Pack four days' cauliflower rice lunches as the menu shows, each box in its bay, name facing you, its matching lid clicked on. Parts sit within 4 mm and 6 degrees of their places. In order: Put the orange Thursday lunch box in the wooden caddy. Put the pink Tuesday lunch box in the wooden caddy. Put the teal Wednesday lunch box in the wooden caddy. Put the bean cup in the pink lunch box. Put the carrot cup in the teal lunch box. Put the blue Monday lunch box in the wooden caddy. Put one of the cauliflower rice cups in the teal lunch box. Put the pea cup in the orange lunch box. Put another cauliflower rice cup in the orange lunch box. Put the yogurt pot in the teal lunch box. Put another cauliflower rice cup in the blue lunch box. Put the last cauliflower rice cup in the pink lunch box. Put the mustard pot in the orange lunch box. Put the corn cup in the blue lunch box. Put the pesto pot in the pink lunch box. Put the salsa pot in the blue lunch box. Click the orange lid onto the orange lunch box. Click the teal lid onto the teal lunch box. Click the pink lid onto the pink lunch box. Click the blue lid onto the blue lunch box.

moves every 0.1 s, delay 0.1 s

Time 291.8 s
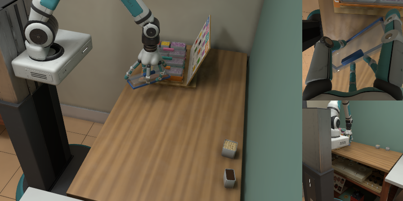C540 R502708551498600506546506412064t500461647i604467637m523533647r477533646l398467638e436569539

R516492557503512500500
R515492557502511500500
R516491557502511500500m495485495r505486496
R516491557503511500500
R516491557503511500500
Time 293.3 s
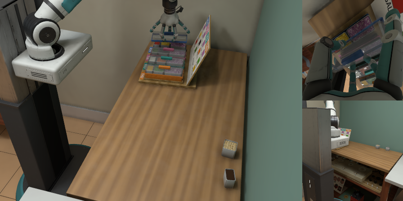C540 R528707642505599513488514402064t500461647i604467637m523533647r477533647l398467638e452599578

R503514513
R501510505501501500500
R500505501i493502504r503486496l507502504
hold
hold
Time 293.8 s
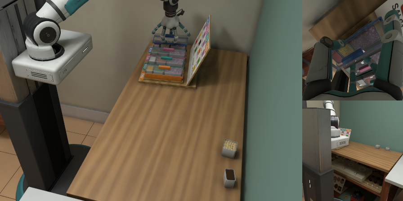C540 R529712646505599514485514402062t500460647i602468638m523532646r478532647l399468638e453604581

hold
Rm498485496r502486496
hold
hold
hold
hold
R498498499r501485496
hold
hold
hold
Rm499485496r500486496
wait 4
R498499499
R498501498500500499500
R497503498501500499500
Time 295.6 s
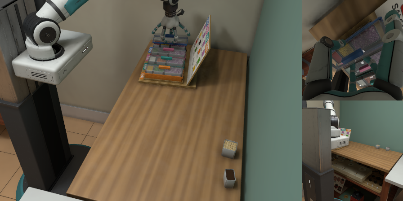C540 R529712646505599514486514402062t500460647i602468637m523532646r477531646l399468638e453604581

R497504498501500499500m500485496
R498504498501500499500
R498504499
R498505499
R499505499m501485496r499485496
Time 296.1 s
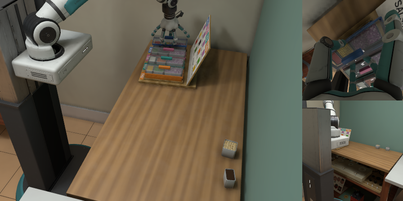C540 R528715645506599515486516402062t500460647i602467637m523532646r477531646l399468638e453604581

R500503499
R501501499
R501500500
R500500502
R499501503498500501500
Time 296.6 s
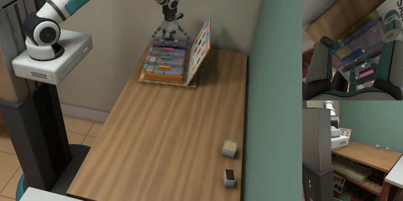C540 R529717645506599515486516402062t500460647i602467637m523531646r477531646l399468638e454606581

R499503502495500501500
R498503500495500501500
R496502498497500501500
R496501497499500500500
R497502498
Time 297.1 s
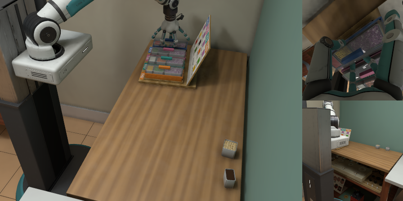C540 R529719646504600509485509401062t500460647i602467637m523531646r477531646l399468638e455609583

R500502500t500518494r498485496
R502501502
R502500502498500501500
R500501500497500502500
R499501500496500502500m502486497
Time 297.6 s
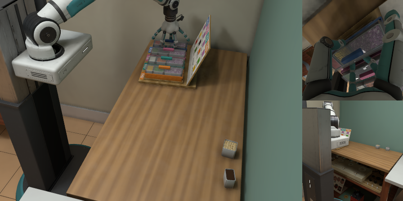C540 R529721646503600506486506401062t500460647i602467637m523531646r477531646l399468638e456613584

R499501500496500502500
R498500499497500501500
R496500498
R496501498
R497503498
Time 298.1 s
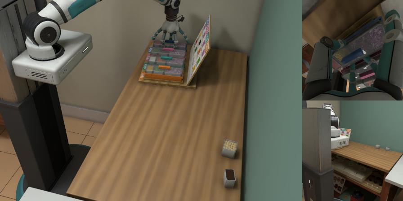C540 R529722646501600502486502401062t500460647i602467637m523531647r477531646l399468638e456616586

R498506499
R498508499
R498510499
R498512499
R498515498m492489495r508490496
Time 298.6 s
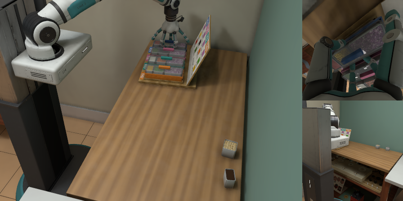C540 R529722646502600502485502401062t500460647i603467637m523531646r477531646l399468638e456617586

R498517498
R498518498
R500499499500500500500
hold
hold
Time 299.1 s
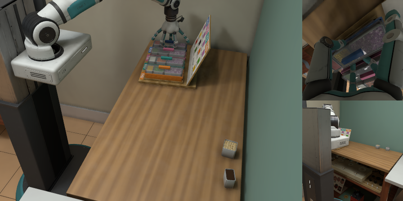C540 R529722646501600502485502401062t500461647i603468637m522533646r478532646l399468638e456617586

hold
hold
hold
R499498499
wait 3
Rt500510497i496501503m496492498r504492498l504501502
Rt500502500i499500500m499499500r501499500l501500500
R499499499500500500500t500499500i499500500m500501500r500501500l500500501
Ri499500500r500501500l500500501
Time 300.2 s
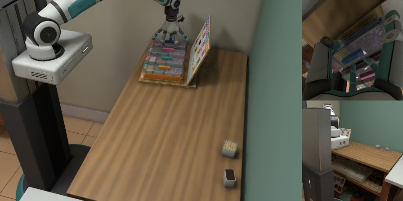C540 R529722646501600502485502401064t500460647i603468637m522533646r478533646l398468637e456616586

Rt500499500i500500501m501500500r499500500l501500501
Ri499500501m501501500r499501500l499500499
Rt500496500i499500501m503503500r497503500
Rt500492499i503498497m506506500r494506500l496498497
Ri506497495r495505500l494497495
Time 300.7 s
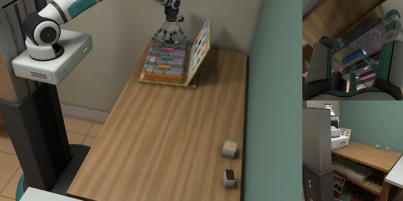C540 R529722646501600502485502401073t500455647i603467637m525537646r475536646l396468636e456617586

Rt500496499i509496493m503502500l493497494
Rr497502500l494497495
R498499499r498502501
Rt500501501m501500501r497502501l498499498
hold
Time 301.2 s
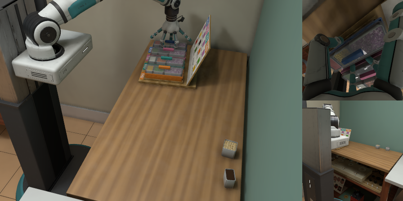C540 R529722646501600502485502401081t500451646i612463630m528539646r472539647l388464630e456617586

R498497499
R498491498
R498480499500500499500r500501500
R497465499r501500500
R492454501
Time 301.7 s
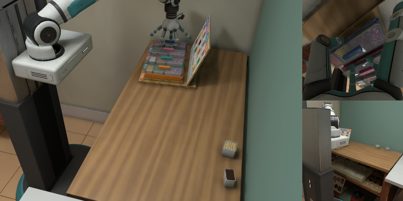C540 R529714646502600502486502401082t500452647i612463630m529539647r471540647l388464629e455611585

R484449503
R477453505499500501500
R476462506498500501500
R479473505
R485483503499500501500
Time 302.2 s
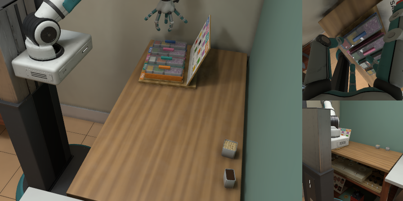C540 R519692649501600500485501401082t500452647i612463630m529539647r471540647l388464629e446597583

R491490501
hold
hold
R499499499
hold
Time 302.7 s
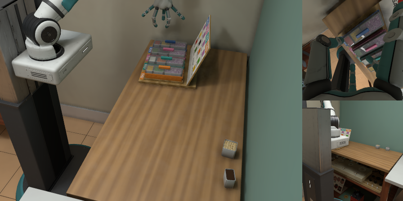C540 R517690649500600500486500401082t500452647i612463630m529539647r471540647l388464629e445596583

hold
hold
hold
hold
hold
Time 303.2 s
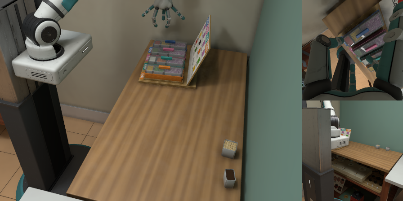C540 R517690649500600500486500401082t500452647i612463630m529539647r471540647l388464629e445596583

done
